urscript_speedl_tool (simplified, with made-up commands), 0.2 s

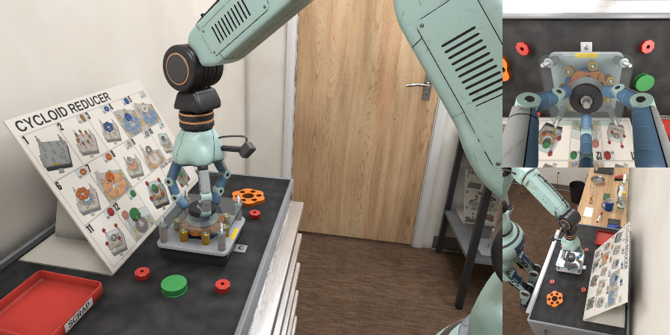R -93 332 642, 0 100 0, -69 0 -72, 52, tips 0 -33 146, 29 17 146, -30 17 146. Base. Camera 1380, 0 37 93, 100 0 0

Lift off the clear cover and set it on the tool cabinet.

speedl(in_tool([0.000, 0.000, 0.000, 0.00, 0.00, 0.00]), a=5)
rq_move(172)
set_thumb([0.000, 0.017, -0.002])
set_index([-0.017, -0.012, -0.002])
set_middle([0.021, -0.010, -0.003])
set_base([0.000, 0.000, 0.00])
